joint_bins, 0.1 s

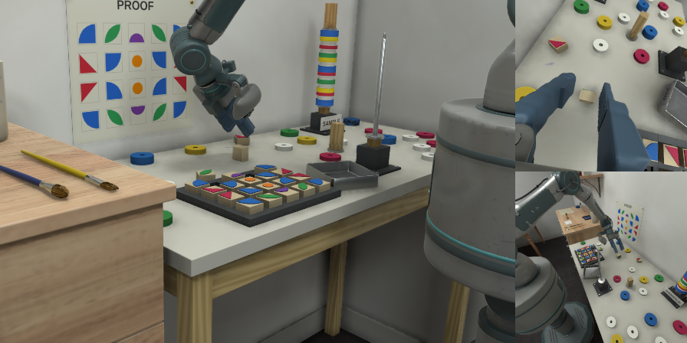R joints -14 61 82 -46 64 -38, 627 -17 78, -8 -68 -73, -99 12 0, 42. Torso joints 229. Base. Camera -150 1013 348, 56 -78 -28, -80 -59 4

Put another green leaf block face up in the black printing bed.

133 123 134 136 116 119 118 128 128 128 128
